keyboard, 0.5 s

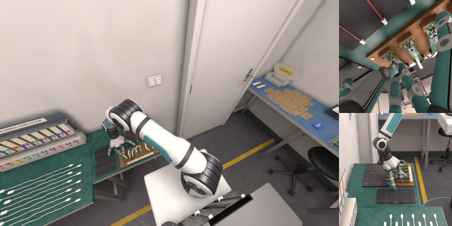R -353 885 336, 18 90 -40, 37 -44 -82, 0, tips 0 -1 147, 98 -32 140, 7 6 151, -6 7 151, -98 -32 141. Base. Camera 1730, 0 77 63, 100 0 0

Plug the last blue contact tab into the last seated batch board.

> d5 r6 s9 i3 j1 thumb 0 -17 3 index 10 -3 -7 middle 8 12 2 ring -8 12 2 little -10 -3 -7
